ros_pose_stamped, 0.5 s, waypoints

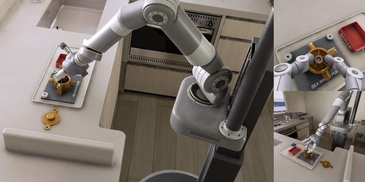R 680 -10 88, 56 -23 -80, -34 -94 3, 26, tips 0 -26 176, 30 122 159, 0 23 178, -30 123 159. Camera 110 1155 1150, 15 -74 -66, -95 -29 11
pose: {position: {x: 0.6797, y: -0.0102, z: 0.0881}, orientation: {x: 0.934, y: -0.159, z: 0.311, w: 0.068}}
gripper: {position: 0.0256}
thumb: {thumb_x: 0.0000, thumb_y: -0.0256, thumb_z: 0.1760}
index: {index_x: 0.0303, index_y: 0.1221, index_z: 0.1594}
middle: {middle_x: 0.0000, middle_y: 0.0233, middle_z: 0.1781}
ring: {ring_x: -0.0303, ring_y: 0.1230, ring_z: 0.1586}

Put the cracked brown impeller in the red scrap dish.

pose: {position: {x: 0.6797, y: -0.0099, z: 0.0791}, orientation: {x: 0.935, y: -0.160, z: 0.309, w: 0.069}}
gripper: {position: 0.0149}
thumb: {thumb_x: 0.0000, thumb_y: -0.0193, thumb_z: 0.1760}
index: {index_x: 0.0303, index_y: 0.1260, index_z: 0.1554}
middle: {middle_x: 0.0000, middle_y: 0.0174, middle_z: 0.1781}
ring: {ring_x: -0.0303, ring_y: 0.1262, ring_z: 0.1562}
